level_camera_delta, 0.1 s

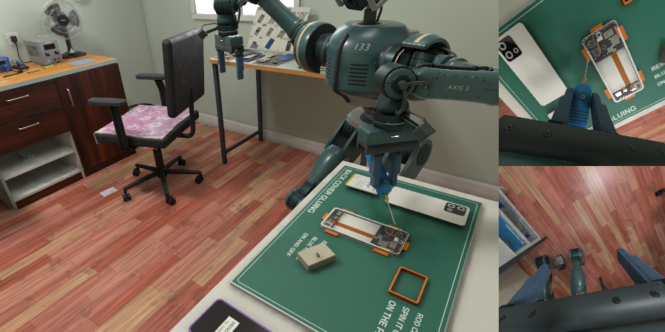R -78 299 1176, 0 100 0, -54 0 84, 110. L 264 402 620, 1 100 -9, -99 0 -16, 29. Base. Camera 492, -3 49 87, 100 5 0

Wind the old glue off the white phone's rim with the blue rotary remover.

R500500500 L500506500500500500471 B500500500
